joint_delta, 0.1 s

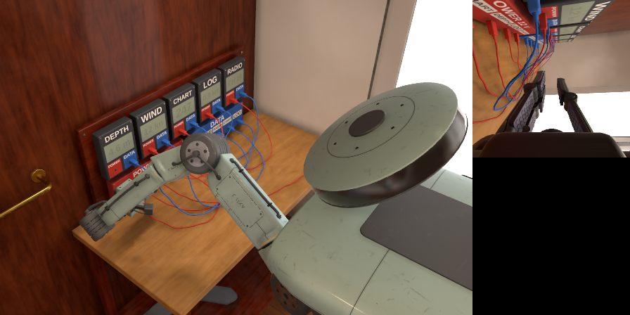R joints 12 124 -140 92 75 -115 55, 791 -90 984, 15 -99 -6, -9 -8 99, 20. Torso joints 621. Base. Camera -33 556 1832, 50 -62 -61, -78 -63 0

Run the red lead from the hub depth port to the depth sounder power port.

R566501542521473512494500
